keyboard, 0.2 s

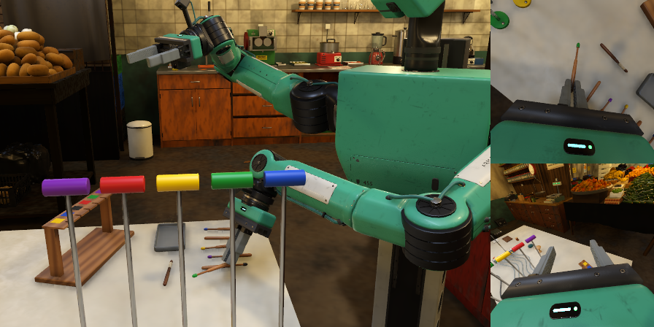R -219 69 995, -71 22 -67, -69 -4 72, 70. L -33 473 868, -42 85 -32, -61 0 79, 7. Camera 1325, 0 29 96, 100 0 0

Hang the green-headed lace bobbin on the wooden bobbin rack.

R> a2 f23 s10 i1 e1 l8 x38 L> a17 r20 s2 k1 e5 j3 x6
